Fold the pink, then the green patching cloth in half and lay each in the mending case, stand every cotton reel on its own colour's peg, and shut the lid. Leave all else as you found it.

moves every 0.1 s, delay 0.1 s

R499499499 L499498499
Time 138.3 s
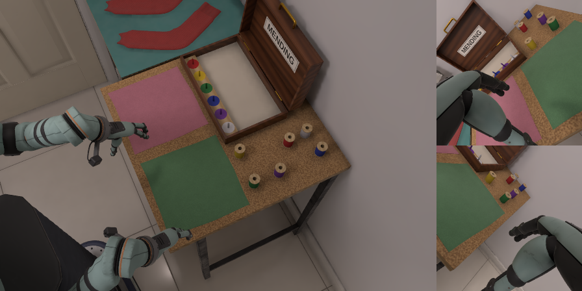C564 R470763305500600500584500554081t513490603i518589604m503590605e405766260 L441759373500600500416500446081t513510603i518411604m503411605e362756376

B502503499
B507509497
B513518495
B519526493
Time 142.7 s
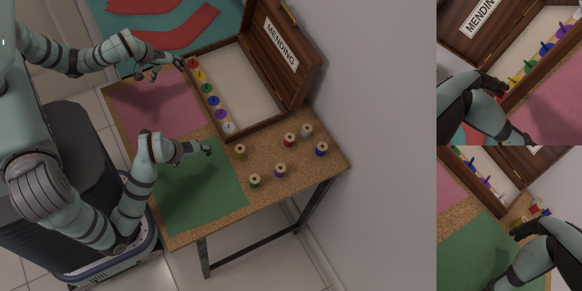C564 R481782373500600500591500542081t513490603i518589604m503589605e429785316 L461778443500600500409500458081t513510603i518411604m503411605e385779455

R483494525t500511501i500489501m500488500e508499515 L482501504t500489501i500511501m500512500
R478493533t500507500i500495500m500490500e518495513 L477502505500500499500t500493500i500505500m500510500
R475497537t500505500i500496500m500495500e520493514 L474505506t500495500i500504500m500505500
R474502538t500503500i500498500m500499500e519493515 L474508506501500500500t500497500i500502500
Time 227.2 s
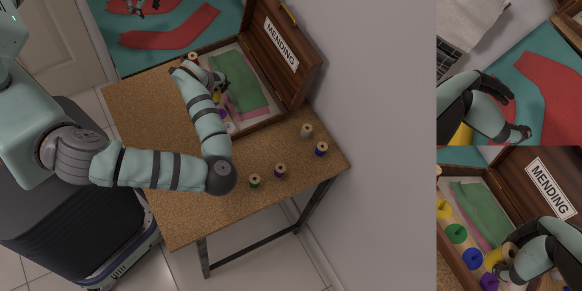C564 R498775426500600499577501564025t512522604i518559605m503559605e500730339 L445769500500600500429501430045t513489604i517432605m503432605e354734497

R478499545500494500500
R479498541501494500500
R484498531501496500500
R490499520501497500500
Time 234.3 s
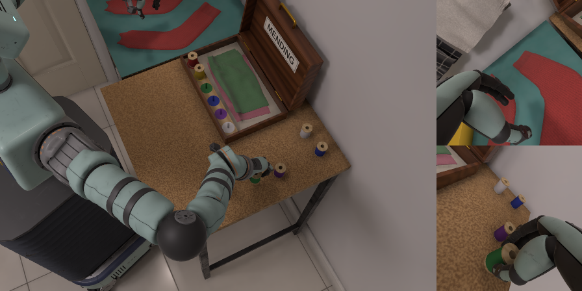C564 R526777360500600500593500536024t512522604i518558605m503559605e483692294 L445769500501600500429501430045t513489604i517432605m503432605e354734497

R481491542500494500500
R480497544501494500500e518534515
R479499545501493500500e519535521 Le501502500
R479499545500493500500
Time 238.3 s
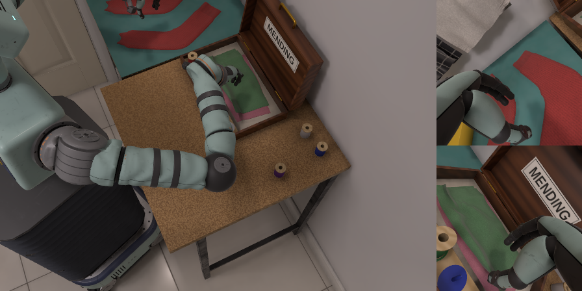C564 R511776428500600501577500563043t512512604i517567605m503567605e500731338 L445769500501600500429501430045t513489604i517432605m503432605e354734496

R544501471500505499500
R544500471500505500500
R544500471500504500500
R544500471500505499500
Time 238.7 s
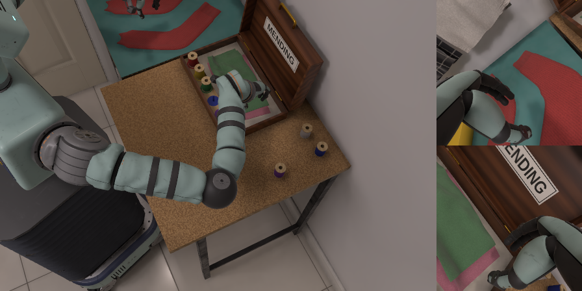C564 R531777415500600501582500558043t512512604i517567605m503567605e499727327 L445769500501600500429501430045t513489604i517432605m503432605e354734496

R544500471500505499500
R543501471500505500500
R543500471500505499500e501496499
R543500472500505499500
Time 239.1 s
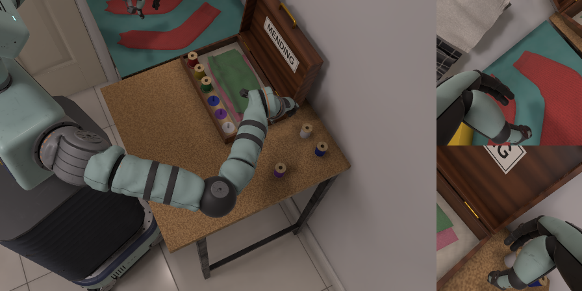C564 R550778402499600501586500552043t512512604i517567605m503567605e499725322 L445769500501600500429501430045t513489604i517432605m503432605e354734496

R543500472500505499500
R541500473500505499500
R537500476500504499500
R528499481500503499500
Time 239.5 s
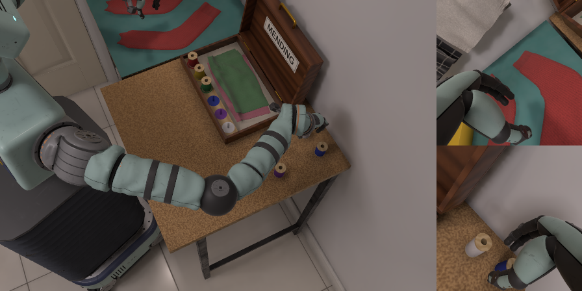C564 R570779389500600501589500545043t512512604i517567605m503567605e499724324 L445769500501600500429501430045t513489604i517432605m503432605e354734497

R517499488
R508498494499501499500
hold
hold
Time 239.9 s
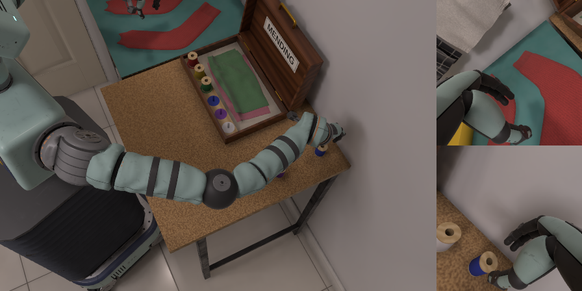C564 R579779383500600501590500543043t512512604i517567605m503567605e500725328 L445769500500600500429501430045t513489604i517432605m503432605e354734497

hold
hold
hold
R498498501
R497497501
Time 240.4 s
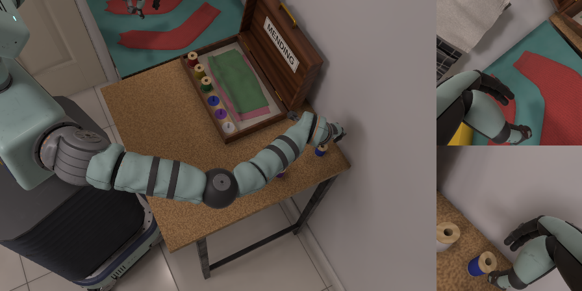C564 R579779383501600500591499542043t512512604i517567605m503567605e500725328 L445769500500600500429501430045t513489604i517432605m503432605e354734497

R497497501
R498498500
hold
hold
R499506501
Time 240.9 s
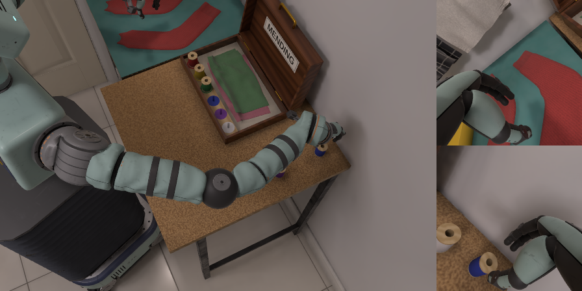C564 R579779383501600500591499542043t512512604i517567605m503567605e500725328 L445769500500600500429501430045t513489604i517432605m503432605e354734497

R499514501
R499519501
R499520500t500503500i500497500m500498500
R498518500t500509500i500492500m500492500
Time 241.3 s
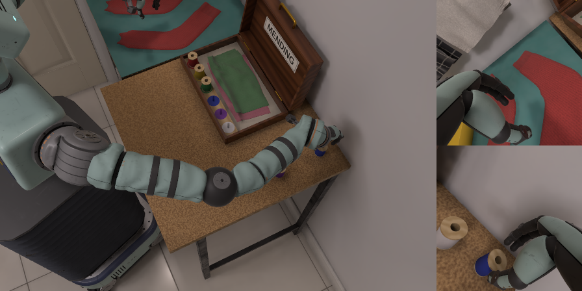C564 R579787384500600500591500542043t512512604i517567605m503567605e499730330 L445770500500600500429501430045t513489604i517432605m503432605e354734497

R498514500t500512500i500488500m500488500
R498507499t500502500i500499500m501500500
Rt501507499i500496499m500499500
Rt501512497i500493498m500499499
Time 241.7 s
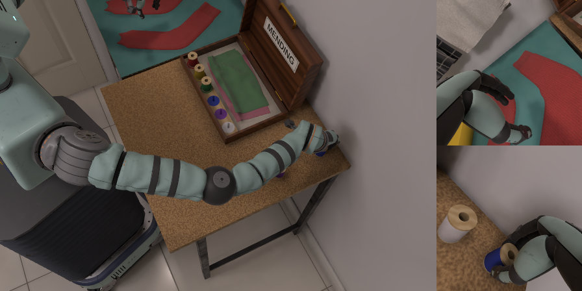C564 R579792384501600500591499542030t512519604i517561605m503562605e499732332 L445769500500600500429501430045t513489604i517432605m503432605e354734497

Rt502517496i500489498m500494499
Rt501512497i500491498m500496499
Rt501509498
Ri499492498
